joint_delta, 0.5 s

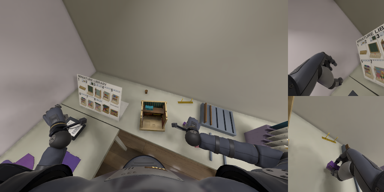R joints 18 59 -73 122 -16 -84 111, 384 -306 57, 19 -12 -97, 82 -52 23, 6, tips 15 32 125, 15 61 126, 6 44 66, -10 41 59, -22 41 52. L joints -34 24 16 129 -42 -46 70, 399 478 220, 54 45 -71, -54 -45 -71, 28, tips 14 -18 124, 15 -76 126, 6 -44 74, -10 -40 66, -21 -39 60. Torso joints 798. Base. Head 0 52. Camera 125 0 722, 61 0 -79, 0 -100 0

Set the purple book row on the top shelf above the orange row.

R597514543655597413358494t501509498i501492498m500500499r500501499l500500500 L500500500499500500500499t500500500i500500500m500500500r500500500l500500500 B500500500
